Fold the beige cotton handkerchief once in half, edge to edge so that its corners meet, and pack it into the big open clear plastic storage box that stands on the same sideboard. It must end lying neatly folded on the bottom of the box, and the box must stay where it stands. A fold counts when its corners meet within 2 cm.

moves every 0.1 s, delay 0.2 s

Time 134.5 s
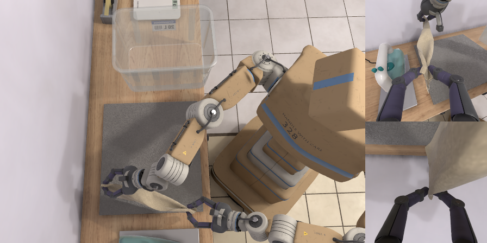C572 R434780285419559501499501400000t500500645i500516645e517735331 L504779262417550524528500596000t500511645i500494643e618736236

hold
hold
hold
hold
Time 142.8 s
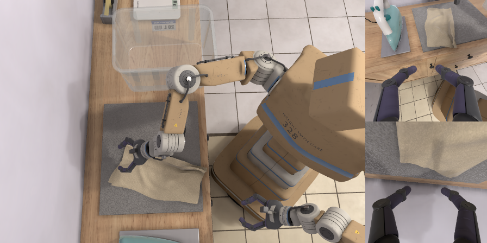C572 R440808314428569499506505400064t500459646i500540646e500734361 L551791262430571513518500598040t500528646i500472647e644724224

hold
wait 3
L500499500
hold
hold
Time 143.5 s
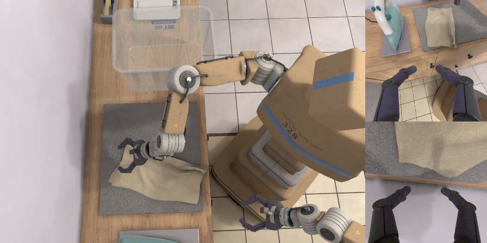C572 R440808314427569499506505400065t500459646i500540646e499734361 L551791262430571513518500598040t500528646i500472647e644724224

hold
R499498498501498500500
R497499494502496500500
R493500489504494501500e500510493
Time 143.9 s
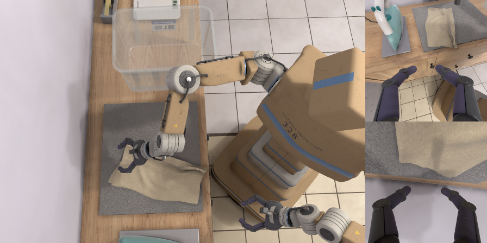C572 R439808314427569499507506400065t500459646i500540646e499734361 L551791262430571513518500598040t500528646i500472647e644724224

R490502485506491502500e499515490
R487507481507490502500e501518485
R486511478506491502500
R489515481503494501500
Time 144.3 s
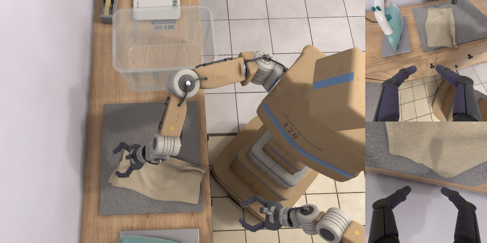C572 R434811306427568495520515403065t500459646i500540646e500739357 L551791262430571513518500598040t500528646i500472647e644724224

R494516486501497501500
R497514492
R500509496
R501504499
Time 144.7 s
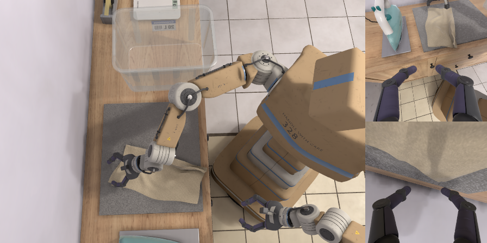C572 R430817301426567494524518404065t500459646i500540646e501746350 L551791262430571513518500598040t500528646i500472647e644724224

hold
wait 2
R501499500
R501502499
R502504499
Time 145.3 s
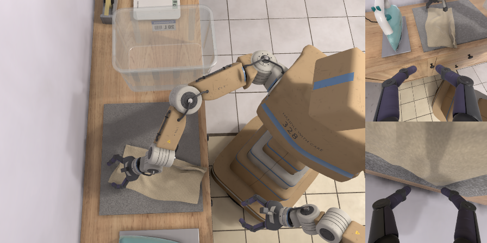C572 R430819300426567494524517404065t500459646i500540646e502747350 L551791262430571513518500598040t500528646i500472647e644724224

R502505500
R502504501
R502503502
Ri500501501 L501499501
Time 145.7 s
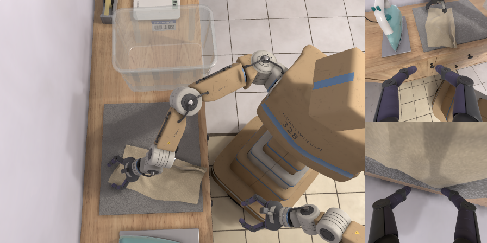C572 R430821299426567494524517404064t500459646i500540646e502748349 L551791262430571513518500598040t500528646i500472647e644724224

R501501502i500502501
R501501502501500499500
R499501502
R498501503i500503501
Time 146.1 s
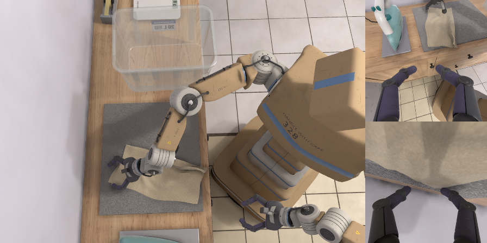C572 R430821299426567493524516404064t500459646i500539646e502749349 L551791262430571513518500598040t500528646i500472647e644724224

R497500503
R497500503i500503501
R497501503
R497501503
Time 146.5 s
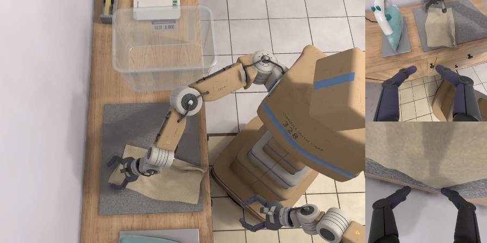C572 R429821300426567493524516404065t500459646i500540646e502749349 L551791262430571513518500598040t500528646i500472647e644724224

R497500503
R498500503
R498501503
R498501503
